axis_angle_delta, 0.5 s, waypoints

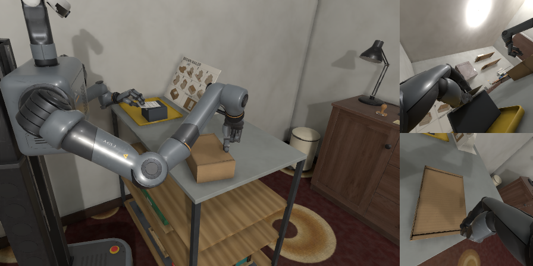R 622 -99 953, -14 -23 -96, 50 82 -27, 0, tips 16 37 124, 24 48 124, 6 44 71, -13 40 63. L 331 483 913, 80 -36 -48, -44 20 -88, 0, tips 17 -39 124, 24 -56 124, 6 -55 125, -13 -41 63. Base. Camera 307 -894 1447, 23 86 -46, 97 -23 5

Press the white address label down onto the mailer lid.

right position: 0.0 0.0 0.0; thumb: 0.0 0.3 -0.1; index: 0.0 0.2 0.0; middle: 0.0 0.0 0.1; ring: 0.0 0.0 0.0
left position: -1.6 -0.9 4.9; rotation: 0.10 -0.99 -0.04 0.1; gripper: 0.0; thumb: 0.1 -0.4 -0.1; index: 0.0 0.2 -0.1; middle: 0.0 0.1 0.0; ring: 0.0 0.0 -0.1
base: 0.0 0.0 0.0
